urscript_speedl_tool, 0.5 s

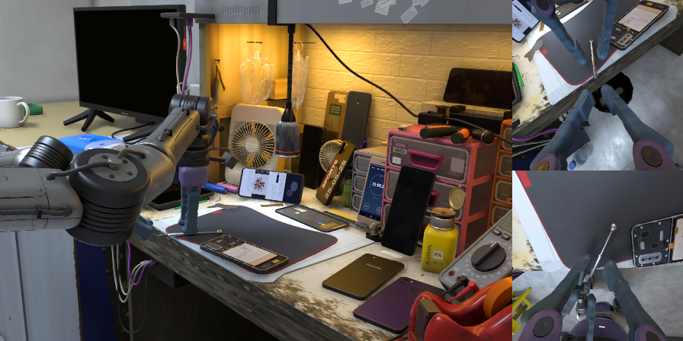R -121 354 944, -5 100 7, 31 8 -95, 20. L -203 360 926, 74 64 20, 26 0 -97, 14. Camera 386, 0 26 97, 100 -2 0

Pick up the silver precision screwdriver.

speedl(in_tool([0.003, 0.010, -0.014, 0.53, -0.20, 0.23]), a=5) # right
rq_move(204) # right
speedl(in_tool([0.008, -0.006, 0.045, -0.10, 0.06, 0.08]), a=5) # left
rq_move(218) # left
